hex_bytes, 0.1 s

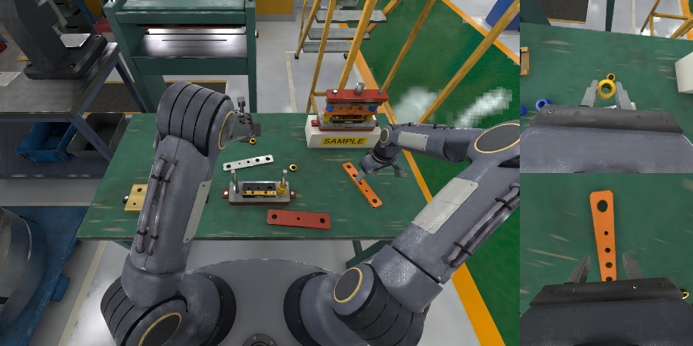R 407 704 455, -1 100 0, -93 -1 -37, 60. L -52 616 609, 0 74 67, 100 0 0, 30. Base. Head 0 56. Camera 763, 0 83 56, 100 0 0

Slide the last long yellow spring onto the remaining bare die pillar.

8008008008008008007517827CD6F1800800800FFF800800800800800
